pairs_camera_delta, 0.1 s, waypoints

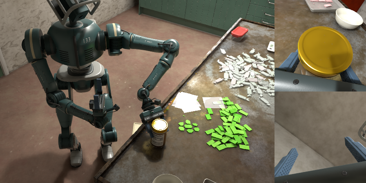R -181 -12 1208, 2 -78 -63, -2 -63 78, 110. L 110 203 1315, 38 90 -22, -88 28 -38, 76. Camera 1060, 2 -78 -63

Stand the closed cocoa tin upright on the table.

R: position x=+1 y=+1 z=+0 rotation rx=-0.4 ry=+0.3 rz=+0.4 | L: position x=+0 y=-1 z=+0 rotation rx=+0.0 ry=-0.2 rz=+0.2 grip=+18
